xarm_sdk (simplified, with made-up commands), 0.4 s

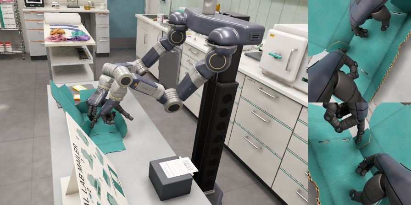R 547 -14 877, 0 0 -100, 79 62 0, 41, tips 15 19 124, 24 75 125, 7 76 125, -10 40 66, -22 39 60. L 492 117 913, -31 14 -94, -85 39 34, 96, tips 18 29 115, 20 -37 68, 0 -151 104, -10 -38 59, -20 -39 94. Base. Camera 692 1060 1519, -33 -83 -46, -94 34 7
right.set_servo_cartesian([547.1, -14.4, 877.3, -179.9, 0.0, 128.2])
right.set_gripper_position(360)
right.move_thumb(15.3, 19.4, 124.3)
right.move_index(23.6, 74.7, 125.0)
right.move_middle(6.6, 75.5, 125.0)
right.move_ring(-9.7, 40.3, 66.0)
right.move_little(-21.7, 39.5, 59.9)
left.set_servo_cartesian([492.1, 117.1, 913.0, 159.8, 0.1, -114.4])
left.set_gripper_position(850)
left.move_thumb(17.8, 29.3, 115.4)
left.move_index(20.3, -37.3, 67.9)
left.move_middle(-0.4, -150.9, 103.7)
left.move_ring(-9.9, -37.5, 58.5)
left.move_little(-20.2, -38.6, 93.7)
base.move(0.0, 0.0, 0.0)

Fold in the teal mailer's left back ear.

right.set_servo_cartesian([546.2, -15.2, 866.2, -179.4, -0.2, 128.1])
right.set_gripper_position(225)
right.move_thumb(16.6, 24.6, 123.5)
right.move_index(23.6, 76.4, 125.6)
right.move_middle(6.6, 75.2, 126.0)
right.move_ring(-9.5, 40.4, 66.5)
right.move_little(-21.5, 39.5, 60.0)
left.set_servo_cartesian([497.7, 99.9, 896.4, 159.7, 0.2, -111.3])
left.set_gripper_position(847)
left.move_thumb(17.6, 31.7, 114.0)
left.move_index(20.2, -41.3, 64.0)
left.move_middle(15.3, -155.7, 98.4)
left.move_ring(-10.0, -38.1, 59.4)
left.move_little(-19.4, -38.5, 93.0)
base.move(0.1, 0.2, 0.0)
